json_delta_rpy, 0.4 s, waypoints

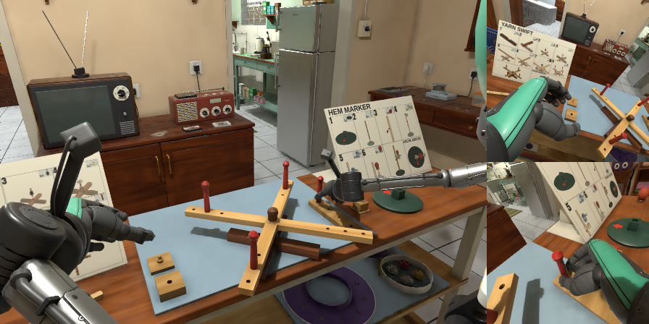R 477 -367 52, 71 -7 -70, -8 -100 1, 3, tips 15 33 124, 16 58 125, 6 44 68, -10 40 60, -21 39 54. L 443 263 284, 7 -79 -62, -100 -9 0, 48, tips 15 -15 124, 21 -78 125, 4 -78 125, -12 -79 122, -27 -81 109. Base. Camera 62 443 552, 61 -68 -40, -75 -66 -2

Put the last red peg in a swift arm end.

{"right": {"position": {"x": -3.1, "y": 2.4, "z": 28.2}, "rotation": {"roll": 0.0, "pitch": 0.4, "yaw": 0.5}, "grip": 0.00, "thumb": {"thumb_x": 2.0, "thumb_y": 12.0, "thumb_z": -3.0}, "index": {"index_x": 1.8, "index_y": -11.2, "index_z": -3.9}, "middle": {"middle_x": 0.0, "middle_y": 0.1, "middle_z": -4.8}, "ring": {"ring_x": 0.0, "ring_y": 1.0, "ring_z": -3.0}, "little": {"little_x": -0.2, "little_y": 1.3, "little_z": -3.3}}, "left": {"thumb": {"thumb_x": 0.1, "thumb_y": 0.1, "thumb_z": 0.0}, "index": {"index_x": -0.1, "index_y": 0.5, "index_z": 0.0}, "middle": {"middle_x": 0.0, "middle_y": -0.1, "middle_z": -0.5}, "ring": {"ring_x": 0.0, "ring_y": 0.2, "ring_z": 0.0}}, "base": {"forward": 0.1, "left": 0.0, "turn_left": 0.0}}
